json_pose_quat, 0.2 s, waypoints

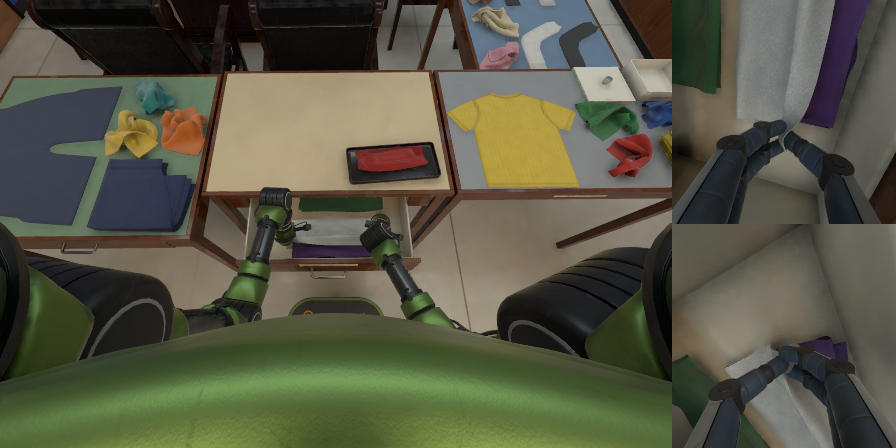R 402 -140 689, 3 0 -100, -94 35 -3, 0, tips 0 -4 143, 12 3 144, -12 8 146. L 398 162 716, 17 0 -99, -98 -9 -17, 0, tips 0 4 146, 12 -6 148, -12 -4 147. Base. Head 0 69. Camera 88 0 1638, 36 0 -93, 0 -100 0
{"right": {"position": [0.402, -0.140, 0.689], "rotation": [0.012, -0.571, 0.821, -0.007], "gripper": 0.000, "thumb": [0.000, -0.004, 0.143], "index": [0.012, 0.003, 0.144], "middle": [-0.012, 0.008, 0.146]}, "left": {"position": [0.398, 0.162, 0.716], "rotation": [0.057, -0.736, 0.672, -0.065], "gripper": 0.000, "thumb": [0.000, 0.004, 0.146], "index": [0.012, -0.006, 0.148], "middle": [-0.012, -0.004, 0.147]}, "base": [0.000, 0.000, 0.000], "head": [0.000, 1.198]}

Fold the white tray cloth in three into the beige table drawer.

{"right": {"position": [0.420, -0.139, 0.683], "rotation": [0.013, -0.566, 0.824, -0.008], "gripper": 0.001, "thumb": [0.000, 0.003, 0.140], "index": [0.012, 0.000, 0.142], "middle": [-0.012, 0.000, 0.142]}, "left": {"position": [0.425, 0.162, 0.699], "rotation": [0.066, -0.735, 0.671, -0.074], "thumb": [0.000, -0.011, 0.139], "index": [0.012, 0.008, 0.142], "middle": [-0.012, 0.008, 0.142]}, "head": [0.006, 1.198]}
